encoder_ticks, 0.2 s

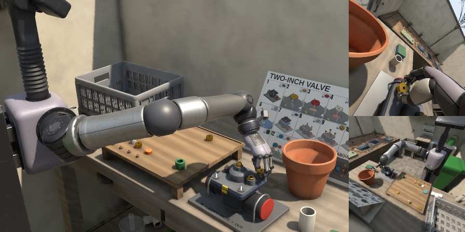R joints 122 49 45 75 82 93 -64, 533 -407 125, 0 1 -100, -14 -99 -1, 18, tips 12 23 104, 20 54 105, 5 54 105, -9 36 46. Torso joints 776. Base. Camera -179 -1133 768, 47 78 -42, 85 -53 -4
3432,2610,2560,2900,2978,3102,1315,18,12,23,104,20,54,105,5,54,105,-9,36,46,776,0,0,2048

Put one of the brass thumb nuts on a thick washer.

3309,2473,2590,2599,3131,3255,1501,3,14,38,100,19,47,103,5,49,103,-9,37,46,776,0,0,2048
